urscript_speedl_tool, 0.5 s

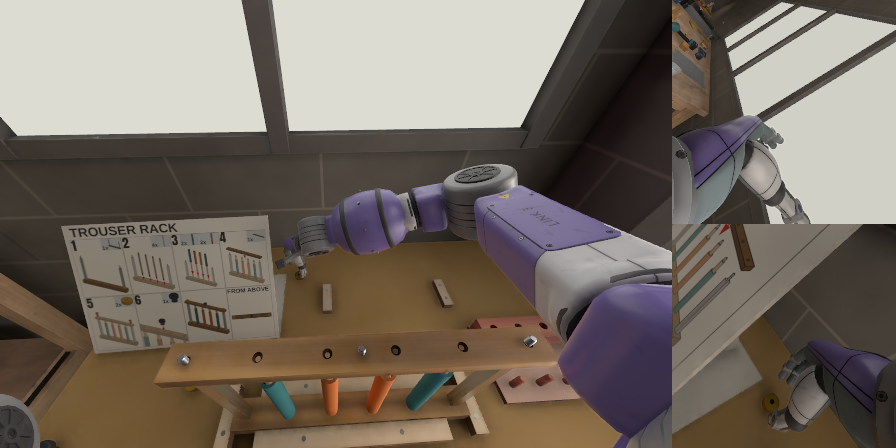R -110 507 411, 0 100 0, -54 0 84, 46, tips 15 16 124, 23 77 125, 6 77 125, -10 40 66. L -406 -30 243, 24 -9 97, 97 0 -24, 96, tips 15 12 123, 21 -106 124, 4 -106 125, -13 -107 122. Base. Head -27 40. Camera 559, 0 65 76, 100 0 0

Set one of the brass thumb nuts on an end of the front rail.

speedl(in_tool([-0.002, 0.003, 0.042, 0.00, 0.00, 0.00]), a=5) # right
rq_move(145) # right
set_thumb([0.001, 0.006, 0.000]) # right
set_index([0.000, -0.002, 0.000]) # right
set_middle([0.000, -0.002, 0.000]) # right
set_ring([0.000, 0.000, 0.000]) # right
speedl(in_tool([0.000, 0.000, 0.000, 0.00, 0.00, 0.00]), a=5) # left
rq_move(0) # left
set_thumb([0.000, 0.000, 0.000]) # left
set_index([0.000, 0.000, 0.000]) # left
set_middle([0.000, 0.000, 0.000]) # left
set_ring([0.000, 0.000, 0.000]) # left
set_base([0.000, 0.000, 0.000])
set_head([0.00, 0.00])
